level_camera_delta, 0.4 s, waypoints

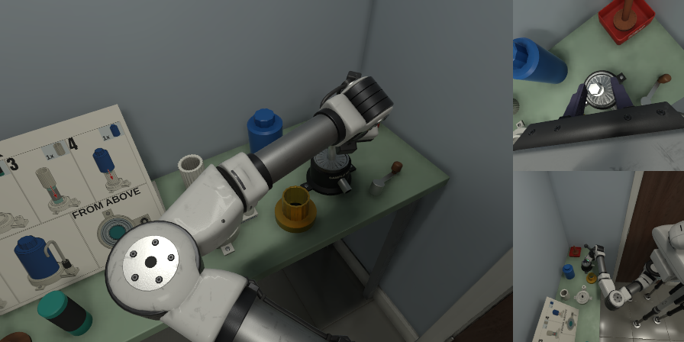R 133 481 521, -3 83 55, 100 0 5, 44. Camera 601, -5 73 68, 100 7 0

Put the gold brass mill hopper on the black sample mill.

R496437475496499500500
